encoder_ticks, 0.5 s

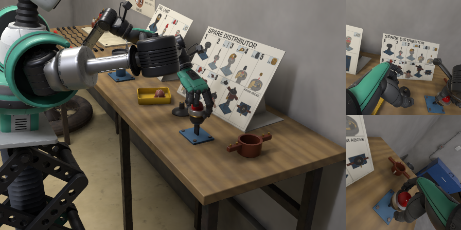R joints 114 39 -110 103 75 -106 136, 508 -214 98, -1 -1 -100, 25 -97 1, 65, tips 15 6 124, 23 86 126, 7 86 126, -10 42 58, -22 41 53. L joints 51 33 -35 133 34 -86 96, 484 16 219, 24 -71 -66, -95 -32 0, 49, tips 15 -3 125, 15 -90 126, 6 -43 74, -10 -41 66, -22 -39 60. Torso joints 236. Base. Camera -123 -1239 646, 42 80 -43, 89 -46 1
3340,2489,801,3219,2897,842,3590,65,15,6,124,23,86,126,7,86,126,-10,42,58,-22,41,53,2626,2419,1652,3559,2430,1068,3139,49,15,-3,125,15,-90,126,6,-43,74,-10,-41,66,-22,-39,60,236,0,0,2048

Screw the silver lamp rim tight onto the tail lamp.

3380,2575,777,3333,2801,961,3381,65,15,6,124,23,86,126,7,87,126,-10,40,65,-21,39,59,2630,2417,1652,3560,2431,1064,3140,49,15,-3,125,15,-90,126,6,-43,74,-10,-40,65,-21,-39,60,235,0,0,2048
